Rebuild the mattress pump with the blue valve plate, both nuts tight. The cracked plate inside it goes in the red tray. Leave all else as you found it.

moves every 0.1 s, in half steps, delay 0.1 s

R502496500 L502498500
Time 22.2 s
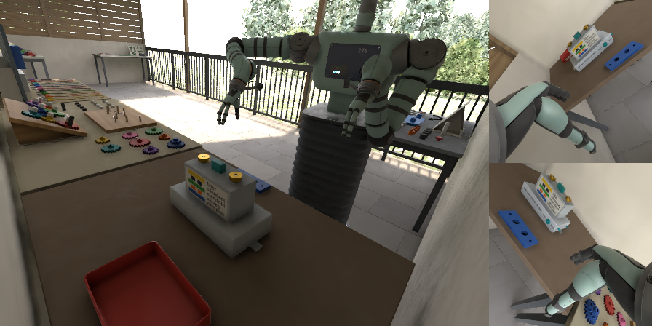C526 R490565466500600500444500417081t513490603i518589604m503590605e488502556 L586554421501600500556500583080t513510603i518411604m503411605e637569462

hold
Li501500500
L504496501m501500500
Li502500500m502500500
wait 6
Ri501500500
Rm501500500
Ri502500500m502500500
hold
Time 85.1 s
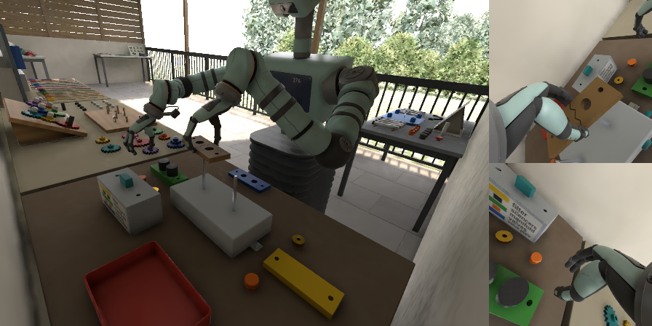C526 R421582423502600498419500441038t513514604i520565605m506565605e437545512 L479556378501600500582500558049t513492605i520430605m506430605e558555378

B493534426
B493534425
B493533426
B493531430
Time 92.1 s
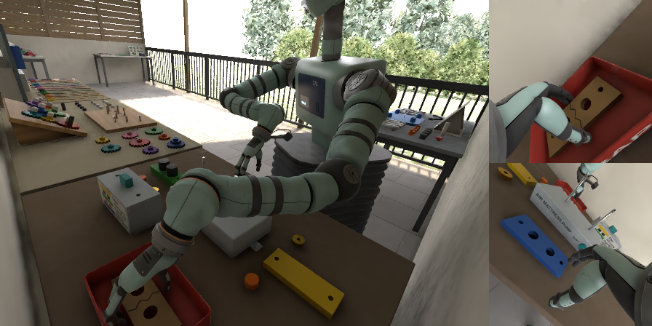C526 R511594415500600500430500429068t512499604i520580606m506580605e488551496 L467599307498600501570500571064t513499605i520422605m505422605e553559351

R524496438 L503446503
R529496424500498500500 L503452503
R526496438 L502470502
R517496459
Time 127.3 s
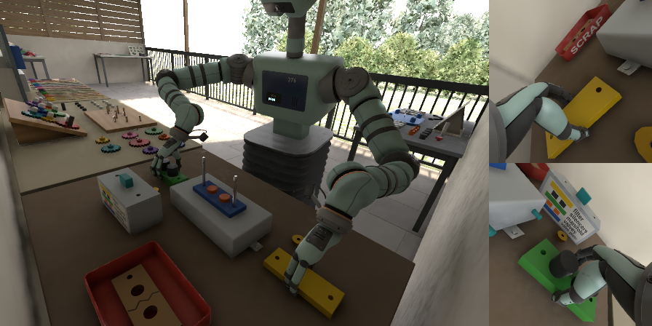C526 R444599414500600500431500428052t512506604i521570605m505571605e423538494 L536600324500600500568500573049t513492605i520431605m505430605e609567387

Rt500504500i499498500m500499500
Rt500512499i500494500m500497499
Rt500519499i500491500m500495499
R500492502t501519499m500493499
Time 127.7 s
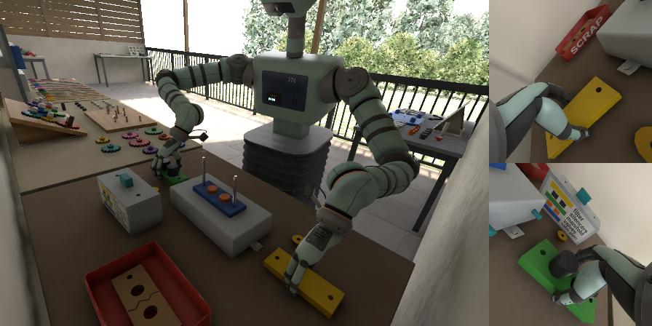C526 R444599414500600500431500428051t513506604i520569605m505570605e423538494 L536601324500600500568500573049t513492605i520431605m505430605e609567387

R500472502t501519498i499490499m500491498
R502448502t501518498
R502422502i499489499
R502402502m499491499e491440502
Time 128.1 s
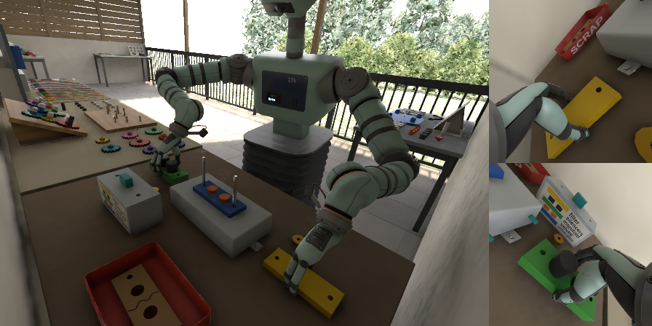C526 R444593414500600500431500428049t512508605i520569605m506570605e422535495 L536601324500600500568500573049t513492605i520431605m505430605e609567387

R507396497e497438493
R514404491e501446484
R523416478
R536430467
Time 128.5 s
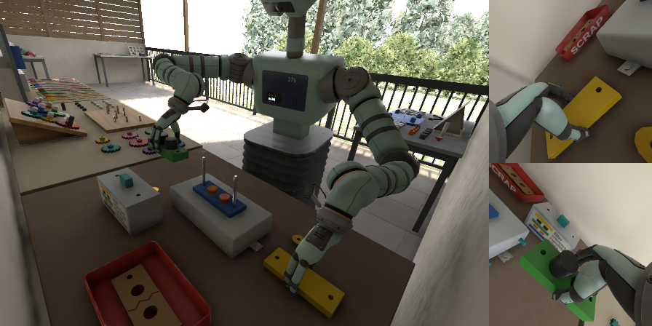C526 R445573413499600500431499427049t512508605i520569605m505570605e422522494 L536600324500600500568500573049t513492605i520431605m505430605e609567387

R549444453
R561456444
R569464437
R572470434
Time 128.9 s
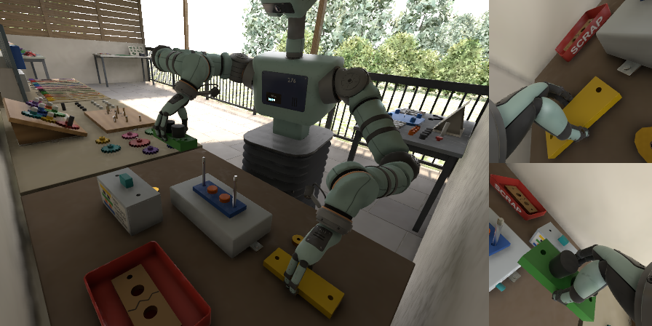C526 R455561402500600500431500428049t512508605i520569605m505570605e427515480 L536601324500600500568500573049t513492605i520431605m505430605e609567387

R574472432498500500500
R574472432
R572470432
R572472434498502500500
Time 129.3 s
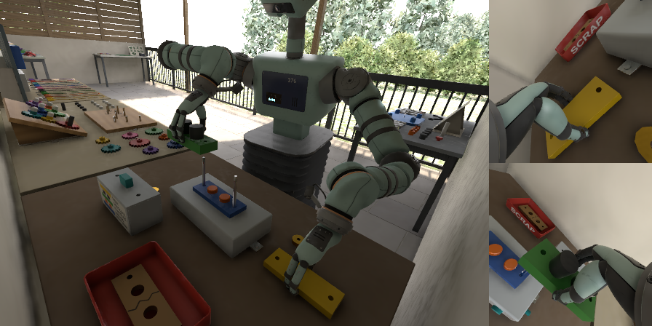C526 R471555387500600501431500428049t512508605i520569605m505570605e440511462 L536601324500600500568500573049t513492605i520431605m505430605e609567387

R566478441
R556486451
R541504464
R526522475
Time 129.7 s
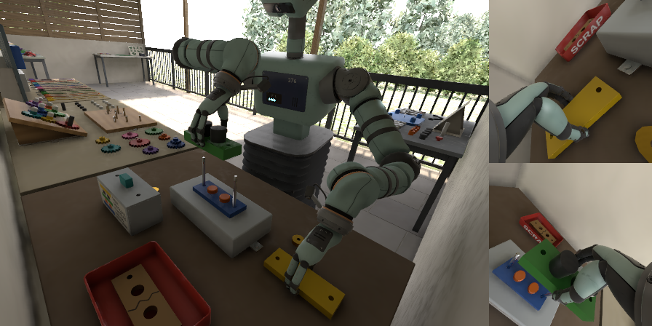C526 R486551373500600501430500428049t512508605i520569605m505570605e456509449 L536601324500600500568500573049t513492605i520431605m505430605e609567387

R513532486
R505532497
R502518502
hold
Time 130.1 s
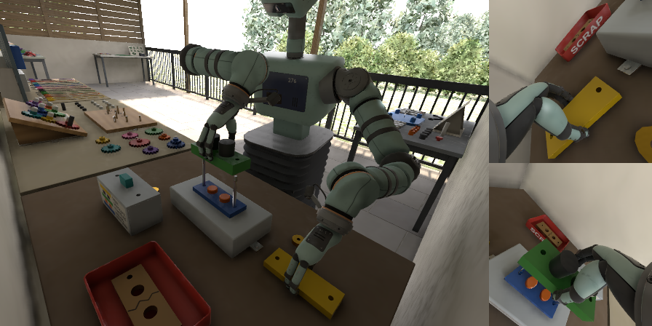C526 R490558369500600500430500428049t512508605i520569605m505570605e461514446 L536601324500600500568500573049t513492605i520431605m505430605e609567387

hold
hold
R499496504
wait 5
R499496506
hold
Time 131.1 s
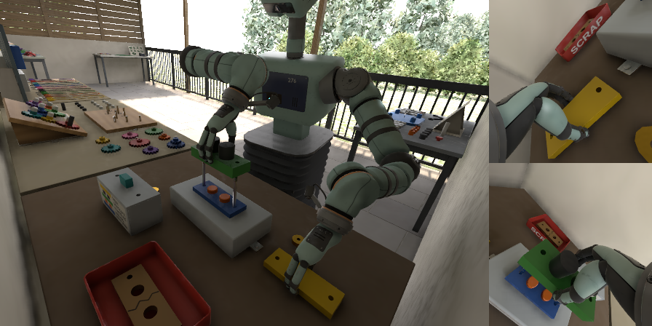C526 R490559369500600500430500428049t512508605i520569605m505570605e461514446 L536601324500600500568500573049t513492605i520431605m505430605e609567387

hold
hold
R500500502
R500504502500502500500
R499510504
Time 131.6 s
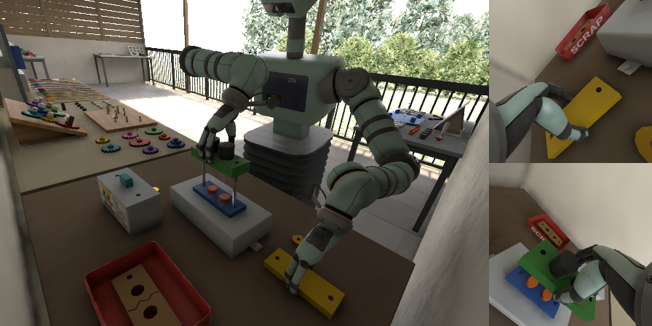C526 R490559369500600500430500428049t512508605i520569605m505570605e461514446 L536601324500600500568500573049t513492605i520431605m505430605e609567387

R499512504
hold
hold
hold
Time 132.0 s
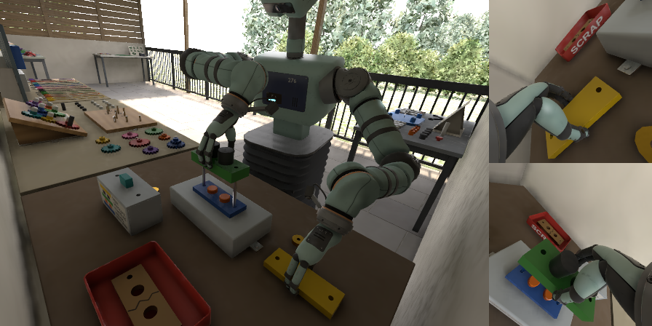C526 R490562369500600500430500429049t513508605i520569605m505570605e461516446 L536601324500600500568500573049t513492605i520431605m505430605e609567387

R499502504
R499508504
R501506504
R503500505
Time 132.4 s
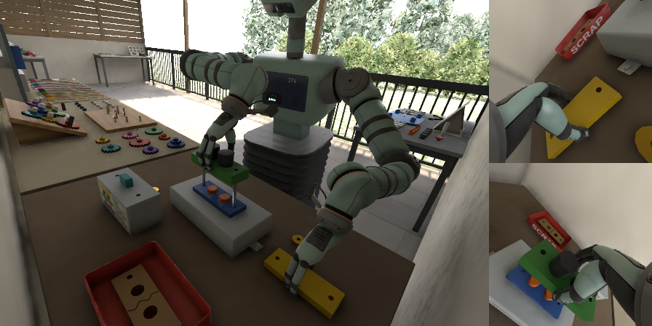C526 R490564369500600500430500429049t513508605i520569605m505570605e461517446 L536601324500600500568500573049t513492605i520431605m505430605e609567387

R501498506
R498498508
R497498503
R498498502
